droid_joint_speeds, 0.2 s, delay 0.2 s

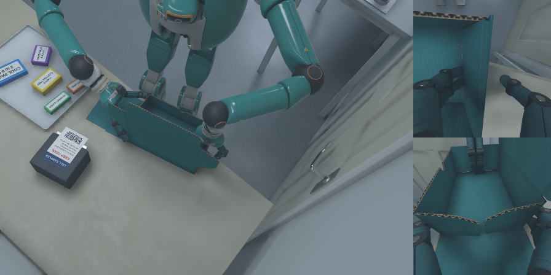R joints 53 43 -49 97 96 -41 45, 477 23 884, 12 86 -50, 99 -13 1, 126, tips 0 -85 138, 12 84 140, -12 82 141. L joints 72 60 -60 96 79 -90 -45, 494 259 881, 1 6 -100, 7 100 6, 59, tips 0 39 145, 12 -38 147, -12 -38 147. Torso joints 473. Base. Camera 992 248 1963, -45 0 -89, -34 93 17

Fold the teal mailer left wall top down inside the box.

[0.00, 0.00, 0.00, 0.00, 0.00, 0.00, 0.00, 0.00, 0.000, 0.000, 0.000, 0.000, 0.000, 0.000, 0.000, 0.000, 0.000, 0.01, -0.03, -0.01, 0.01, -0.01, -0.01, 0.04, 0.59, 0.000, -0.019, 0.000, 0.000, 0.000, 0.000, 0.000, -0.011, 0.000, 0.000, 0.000, 0.000, 0.00]
